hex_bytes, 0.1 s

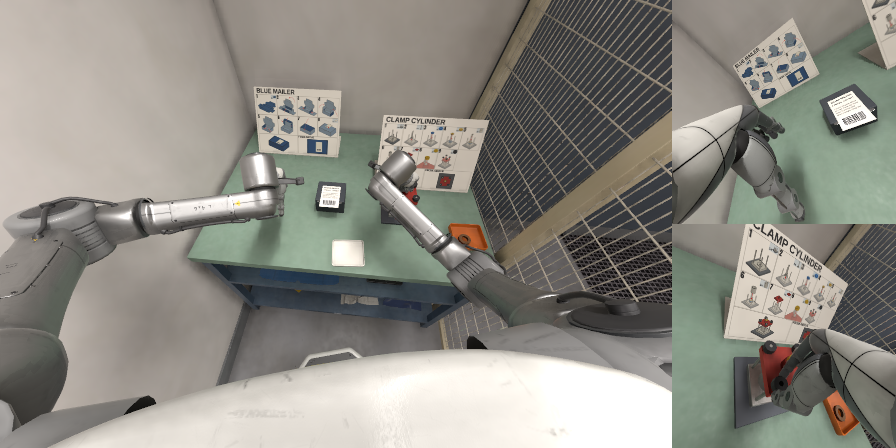R 229 614 571, -2 100 0, 68 1 73, 9, tips 16 32 134, 17 68 135, 7 47 71, -11 44 62. L -173 547 494, 0 100 0, 16 0 -99, 104, tips 9 10 133, 25 -112 135, 6 -113 135, -11 -113 131. Base. Camera 756, 0 82 58, 100 0 0

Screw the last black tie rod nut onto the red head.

8008008007FD8008EFEB08007B380D7FE83780E800800800800800800800800800800800800000800800800800800800800800800800800800800800800
